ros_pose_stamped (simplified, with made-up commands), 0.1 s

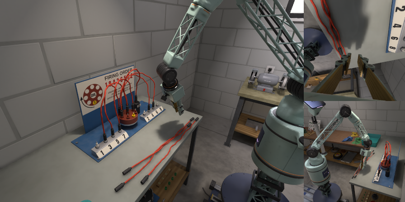R 622 186 111, -7 -47 -88, 92 -36 12, 27. Base. Camera 249 1042 661, 51 -73 -47, -81 -58 2
pose: {position: {x: 0.6225, y: 0.1863, z: 0.1109}, orientation: {x: 0.809, y: 0.535, z: -0.164, w: 0.181}}
gripper: {position: 0.0267}
base: {forward: 0.0000, left: 0.0000, turn_left: 0.000}

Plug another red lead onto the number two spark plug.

pose: {position: {x: 0.6028, y: 0.1814, z: 0.0936}, orientation: {x: 0.747, y: 0.572, z: -0.240, w: 0.238}}
base: {forward: 0.0001, left: 0.0000, turn_left: 0.000}
